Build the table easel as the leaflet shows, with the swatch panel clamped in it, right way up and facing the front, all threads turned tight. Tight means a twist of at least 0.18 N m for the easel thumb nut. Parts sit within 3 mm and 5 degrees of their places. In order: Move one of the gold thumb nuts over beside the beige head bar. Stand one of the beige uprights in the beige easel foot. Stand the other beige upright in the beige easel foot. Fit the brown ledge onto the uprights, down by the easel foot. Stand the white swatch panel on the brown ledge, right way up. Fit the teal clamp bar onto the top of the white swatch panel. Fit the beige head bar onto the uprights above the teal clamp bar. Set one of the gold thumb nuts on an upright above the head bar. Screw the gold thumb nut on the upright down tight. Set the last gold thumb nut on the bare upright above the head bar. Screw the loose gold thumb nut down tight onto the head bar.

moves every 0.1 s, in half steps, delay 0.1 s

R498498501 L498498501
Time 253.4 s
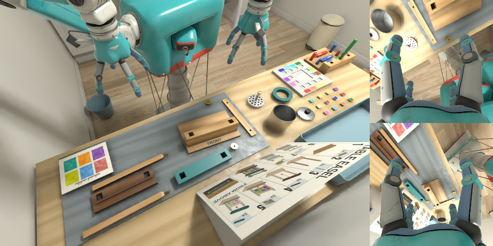C556 R458581345499600500578501563126t500427623i572500623m500572623r428500623e394534378 L551588379500600501422500437126t500573623i573500623m500427623r427500623e588545440

B501500495
B504500482
B508500464
B511499448
R497498499 B513497439
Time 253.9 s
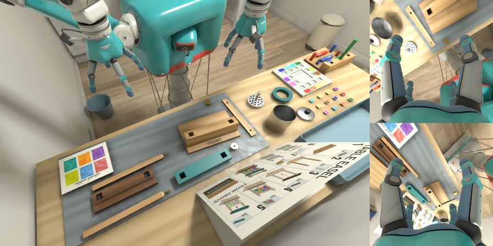C556 R451581347499600500582501557126t500427623i572500623m500572623r428500623e391534382 L546588374500600501418500443126t500573623i573500623m500427623r427500623e588545434

R498498501 L499498498 B514496436
B514494442
B512492456
B509490470
B506489485
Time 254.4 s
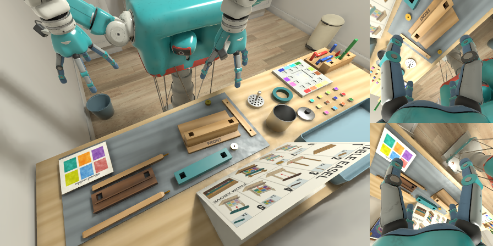C556 R431581353499600501593500537126t500427623i572500623m500572623r428500623e380535402 L530588357500600501407500463126t500573623i573500623m500427623r427500623e584545406

R503496501 L501496504
hold
hold
hold
L500498500
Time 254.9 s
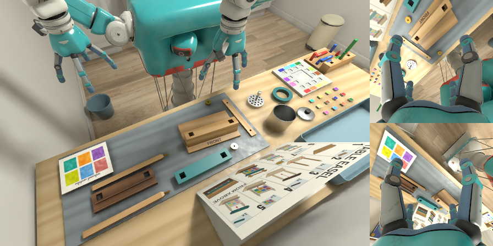C556 R431581353499600501593501536126t500427623i572500623m500572623r428500623e380534403 L529588357500600501407500464126t500573623i573500623m500427623r427500623e584545402

hold
hold
R499498503
hold
hold
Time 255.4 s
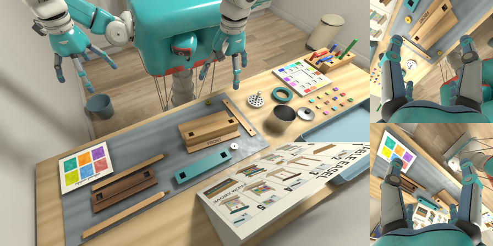C556 R431581353499600501593501536126t500427623i572500623m500572623r428500623e380534403 L529588356500600501407500464126t500573623i573500623m500427623r427500623e584545403

B500500500
R497496499499502498500
R491496493498506494500
R486498484498510490500
R480500475500514487500
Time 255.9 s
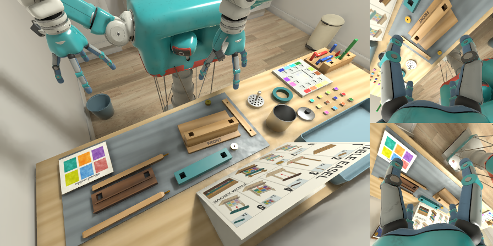C556 R430581352502600500594498533126t500427623i572500623m500572623r428500623e379535404 L529588357500600501407500464126t500573623i573500623m500427623r427500623e584545403

R476502468498518484500
R471504462499520479500e469542486
R468510454500522477500e467552478
R468520448502526476500e471556472
R473530444506526476500e474562465
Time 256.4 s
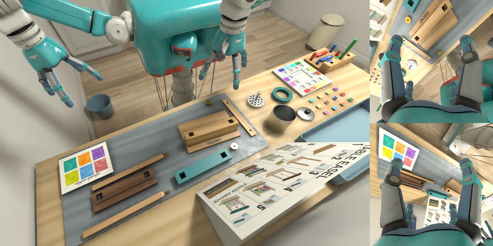C556 R423583341520598498597480515126t500427623i572500623m500572623r428500623e372545400 L529588356500600501407500464126t500573623i573500623m500427623r427500623e584545403

R480540439508526476500e479566454
R489550434511524477500e487566447
R503558431514522480500e501564438
R515566431518522485500e511566430
R532568431517518489500e524556425
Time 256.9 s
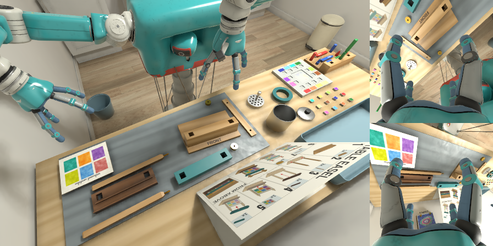C556 R421596323541591501591460490126t500427623i572500623m500572623r428500623e368563387 L529588356500600501407500464126t500573623i573500623m500427623r427500623e584545403

R546572434518514496500e538546422
R558570438517512500500e549536423
R569566443515510507500e559528423
R573558450511508513500e567518427
R575548456509506518500e575506432
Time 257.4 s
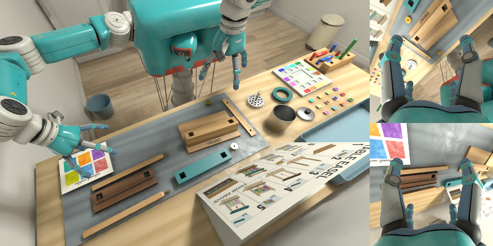C556 R436615306541590511589463473126t500427623i572500623m500572623r428500623e379575366 L529588356500600501407500464126t500573623i573500623m500427623r427500623e584545403

R573538461504504522500e578498440
R568526465500502523500e581486447
R560516467496502525500e579476459
R552506468492504526500e578476463
R545498473490504525500e571474472
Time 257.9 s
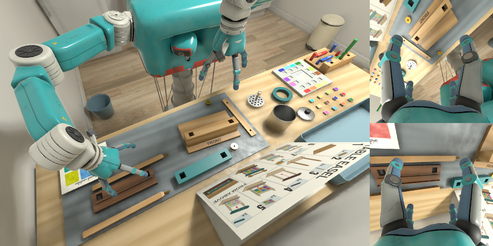C556 R454624295522597512594483469126t500427623i572500623m500572623r428500623e401573350 L529588356500600501407500464126t500573623i573500623m500427623r427500623e584545403

R538492476489502523500e563474481
R530488478489502521500e555480487
R523486481489502517500e544480492
R514486486491502512500e532484495
R510488492495502508500e523488498
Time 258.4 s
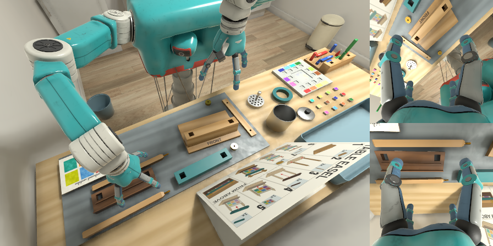C556 R462622288503600502595498468126t500427623i572500623m500572623r428500623e417567345 L529588356500600501407500464126t500573623i573500623m500427623r427500623e584545403

hold
R502496499498500501500
hold
R499496503
hold
R500502500t500506500i494500500m500494500r506500500 L500502500500502500500t500494500i494500500m500506500r506500500
R499520492t500512500i488500500m500488500r512500500 L505516492500506500500t500488500i488500500m500512500r512500500
